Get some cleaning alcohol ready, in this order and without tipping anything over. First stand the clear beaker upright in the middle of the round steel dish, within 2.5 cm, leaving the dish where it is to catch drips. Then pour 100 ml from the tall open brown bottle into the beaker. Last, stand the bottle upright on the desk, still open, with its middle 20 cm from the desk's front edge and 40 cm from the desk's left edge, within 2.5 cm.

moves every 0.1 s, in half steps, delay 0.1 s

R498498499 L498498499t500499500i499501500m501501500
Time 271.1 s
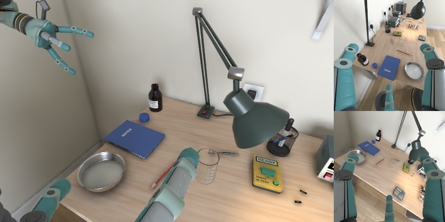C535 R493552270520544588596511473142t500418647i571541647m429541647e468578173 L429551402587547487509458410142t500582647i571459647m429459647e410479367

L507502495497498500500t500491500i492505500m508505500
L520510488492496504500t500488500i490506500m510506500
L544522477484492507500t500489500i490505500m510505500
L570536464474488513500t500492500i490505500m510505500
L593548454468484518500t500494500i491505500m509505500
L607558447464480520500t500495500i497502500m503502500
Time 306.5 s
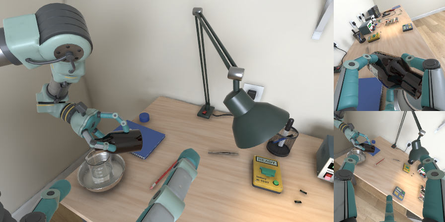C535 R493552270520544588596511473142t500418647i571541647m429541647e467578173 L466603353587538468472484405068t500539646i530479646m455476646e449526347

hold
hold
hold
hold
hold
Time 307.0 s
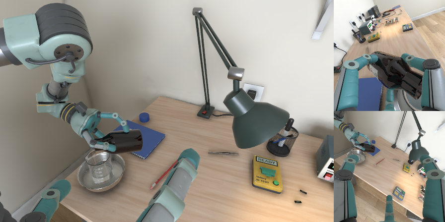C535 R493552270520544588596511473142t500418647i571541647m429541647e467578173 L466603353587538468472484405068t500539646i530479646m455476646e449526347

hold
hold
hold
hold
hold
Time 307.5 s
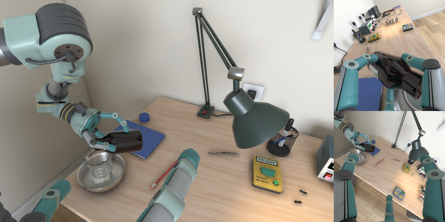C535 R493552270520544588596511473142t500418647i571541647m429541647e467578173 L466603353587538468472484405068t500539646i530479646m455476646e449526347

hold
hold
hold
hold
L499494502494498501500
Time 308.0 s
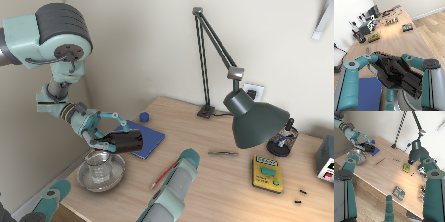C535 R493552270520544588596511473142t500418647i571541647m429541647e467578173 L466603353587538468472484405068t500539646i530479646m455476646e449526347

L500494503488494503500
L502490507477490507500
L505490509468486511500
L507488513460482514500
L509486515456480516500
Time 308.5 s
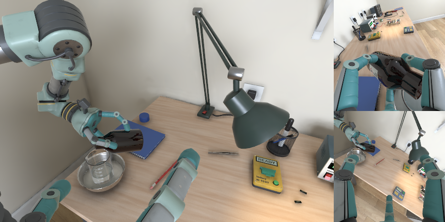C535 R493552270520544588596511473142t500418647i571541647m429541647e467578173 L467602354587537468478473406068t500539646i530479646m455476646e449525348

L510486516453480517500
L513486516453480517500t500478493i478516490m537519489
L517490514453480517500
L520492513453480517500
L523494513453480517500
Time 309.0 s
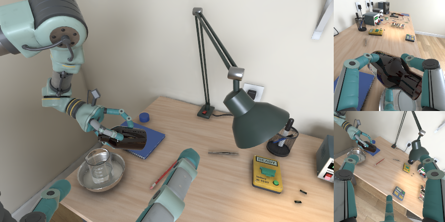C535 R493552270520544588596511473142t500418647i571541647m429541647e467578173 L469601357587538468494444417066t500538646i531483646m457474646e447520351

L523494513453480517500e497490500
L524494512453480517500e501496493
L524496512453480517500e504500488
L524496512453480517500i477510491m534523490e502500494
L524496512453480517500e503498493
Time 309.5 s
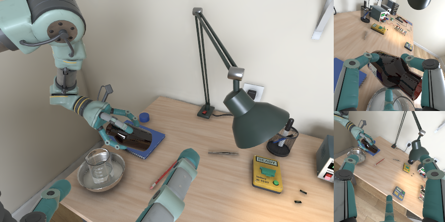C535 R493552270520544588596511473142t500418647i571541647m429541647e468578173 L474601359587538468511422438066t500538646i531484646m457473646e446518352

L527494511453480517500e504498488
L531496507454478519500e507498482
L547502492460478524500e519498444
L567506471465478531500e533504398
L591514447473480537500e544518343
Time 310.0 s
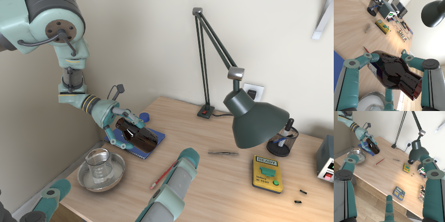C535 R493552270520544588596511473142t500418647i571541647m429541647e468578173 L481601361586539469528411466066t500538646i531484646m457473646e447517349

L609518428478482544500e540522319
L620522417481484546500i476510491m534524489e528520315
L624522412484484549500
L624524409485484547500e503512374
L623526414487484548500e497500421
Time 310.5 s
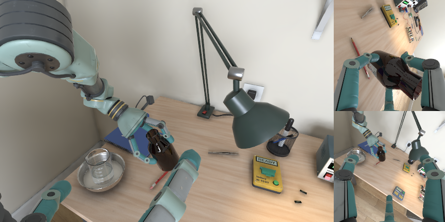C535 R493552269520544588596511473142t500418647i571541647m429541647e468578173 L501606347575559470556419483066t500538646i531483646m457474646e453520320

L615534420488486544500e498506460
L601546432490486538500e504524488
L570562454494490526500
L540574473
L516568490i476509491m533524489
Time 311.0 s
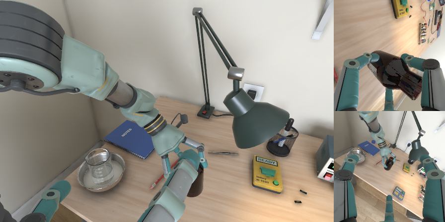C535 R493552269520544588596511473142t500418647i571541647m429541647e468578173 L521615334560574471576435493066t500538646i531483646m457474646e453522309

L502556497499498502500
L497534500
hold
hold
hold
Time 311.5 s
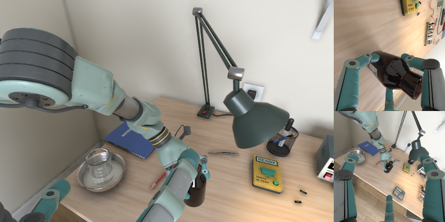C535 R493552269520544588596511473142t500418647i571541647m429541647e468578173 L522624333560575472577437494066t500538646i530483645m456475646e455530311

hold
Lt500483496i482507494m527518494
Lt500494499i494502499m509506500
Lt500501500i501500500m500499500
Lt500501499i502499500m499498500
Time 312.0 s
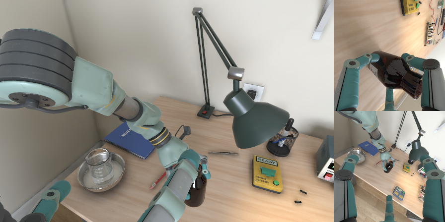C535 R493552269520544588596511473142t500418647i571541647m429541647e468578173 L522624333560575472577437495068t500540646i530484645m455475647e455530311

Lt500502499i503498500m498498500
Lt500503500i504497500m497498500
Lt500514501i515490501m490494500
L497498500t500520500i517489501m489494500
Lt500515500m494496500
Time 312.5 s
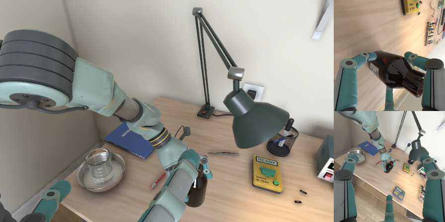C535 R493552269520544588596511473142t500418647i571541647m429541647e468578173 L522625333559575471577437495088t500550647i540478646m448470647e455530311

Lt500505500m500500499
L496494502i503498500m504502500
L493478502t500498500m504502500
L487458507
L472430513m502501500
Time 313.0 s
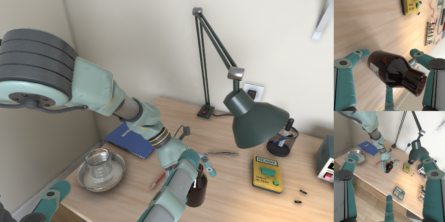C535 R493552269520544588596511473142t500418647i571541647m429541647e468578173 L522624333560575471577437495102t500559647i551471647m448470647e455530311

L454410522
L430400533
L409396543
L399400550
L397406548
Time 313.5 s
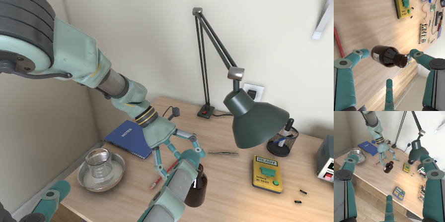C535 R493552269520544588596511473142t500418647i571541647m429541647e468578173 L512608338560575472577437495101t500559646i551471647m449470647e452516310

L412422542
L431440532
L457462519
hold
hold
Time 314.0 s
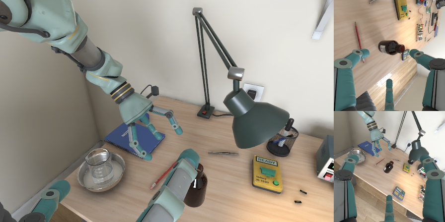C535 R493552269520544588596511473142t500418647i571541647m429541647e468578173 L498595344560575472577436495101t500559646i551471647m449470647e447503313

hold
hold
hold
hold
L498498503
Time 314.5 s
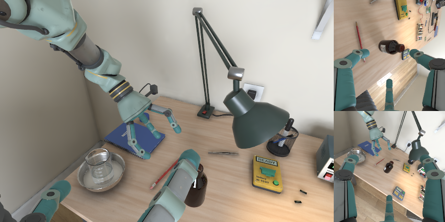C535 R493552269520544588596511473142t500418647i571541647m429541647e468578173 L497595345560575471577437495101t500559646i551471647m449470647e446502313

hold
L496498505
hold
hold
hold
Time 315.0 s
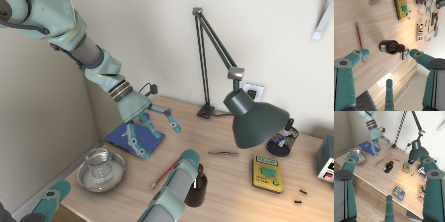C535 R493552269520544588596511473142t500418647i571541647m429541647e468578173 L497595345560575471577437495101t500559646i551471647m449470647e446502313

hold
hold
hold
hold
hold
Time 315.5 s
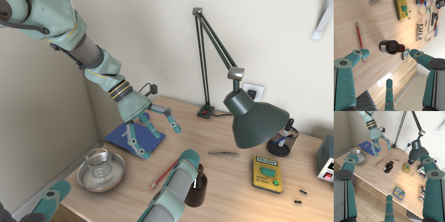C535 R493552269520544588596511473142t500418647i571541647m429541647e468578173 L497595345560575471577437495101t500559646i551471647m449470647e446502313

hold
hold
hold
hold
hold
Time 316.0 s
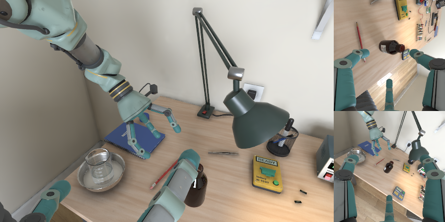C535 R493552269520544588596511473142t500418647i571541647m429541647e468578173 L497595345560575471577437495101t500559646i551471647m449470647e446502313

hold
hold
hold
hold
hold
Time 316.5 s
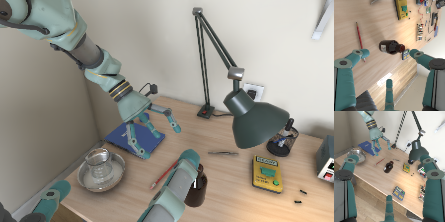C535 R493552269520544588596511473142t500418647i571541647m429541647e468578173 L497595345560575471577437495101t500559646i551471647m449470647e446502313

done
